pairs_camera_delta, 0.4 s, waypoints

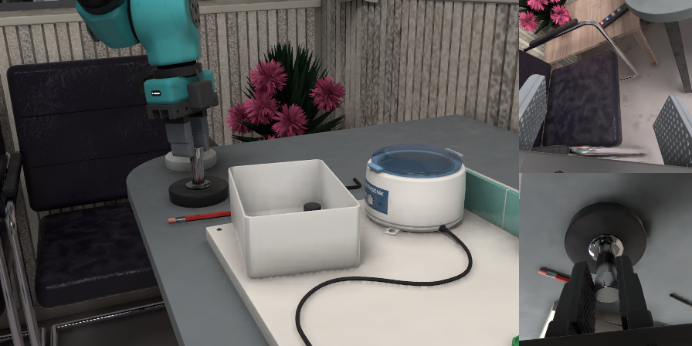R -102 -40 819, 13 95 28, 58 -30 76, 21. L -458 -128 886, 75 23 62, 17 84 -52, 94. Camera 309, -4 -94 -33

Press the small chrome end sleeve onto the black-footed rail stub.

R: rotation rx=+0.0 ry=-0.1 rz=+0.1 grip=+11 | L: position x=+0 y=+0 z=+0
